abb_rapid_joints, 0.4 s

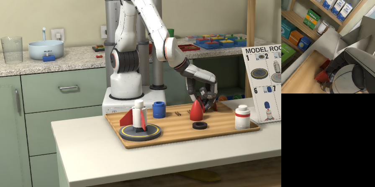R joints -23 13 114 30 71 -133, 430 322 33, -2 8 -100, -30 95 8, 1, tips 21 54 177, 34 77 178, 9 77 178, -14 57 93, -30 55 85. Torso joints 368. Base. Camera 2207 110 602, -96 -2 -28, -1 100 -3
MoveAbsJ [-22.6,12.6,113.6,29.9,70.8,-132.5], vmax, fine, tool0;
g_MoveTo 1.3;
Set_thumb [21.5,54.3,176.9];
Set_index [33.8,77.1,178.0];
Set_middle [8.7,76.7,178.4];
Set_ring [-13.9,56.8,93.5];
Set_little [-30.5,55.4,84.7];
Set_torso [367.9];
Set_base [0.0,0.0,0.0];

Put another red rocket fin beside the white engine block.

MoveAbsJ [-22.6,12.0,113.1,29.0,71.8,-131.9], vmax, fine, tool0;
g_MoveTo 0.0;
Set_thumb [23.5,73.3,170.8];
Set_index [31.6,66.9,174.9];
Set_middle [8.7,70.4,174.6];
Set_ring [-13.8,57.4,86.9];
Set_little [-29.0,57.2,78.2];
Set_base [-0.1,0.2,0.0];
